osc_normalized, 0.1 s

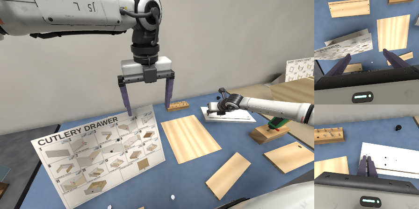R 551 -541 56, 55 -21 -81, -35 -94 1, 6. L 432 -85 315, 0 0 -100, 0 -100 0, 128. Base. Camera 151 -26 566, 73 -23 -64, -30 -95 0

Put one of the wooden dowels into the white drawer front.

[0.000, -0.001, -0.018, 0.000, 0.000, 0.000, 1.00, 0.000, 0.000, 0.000, 0.000, 0.000, 0.000, -1.00, 0.000, 0.000, 0.000]
